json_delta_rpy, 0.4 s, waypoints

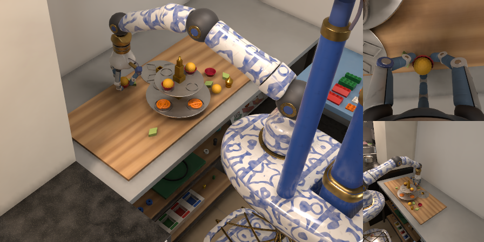R 665 146 45, 0 1 -100, 50 86 1, 36, tips 0 -26 146, 22 12 146, -23 13 146. Base. Camera -419 944 1188, 50 -51 -71, -69 -72 4

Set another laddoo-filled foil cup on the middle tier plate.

{"arm": {"position": {"x": -43.8, "y": -36.6, "z": 68.2}, "rotation": {"roll": -0.2, "pitch": 0.5, "yaw": -4.2}, "grip": 0.20, "thumb": {"thumb_x": 0.0, "thumb_y": 2.0, "thumb_z": -0.7}, "index": {"index_x": -4.1, "index_y": -2.4, "index_z": -1.7}, "middle": {"middle_x": 3.8, "middle_y": -1.8, "middle_z": -1.0}}, "base": {"forward": -0.2, "left": 0.0, "turn_left": 0.0}}
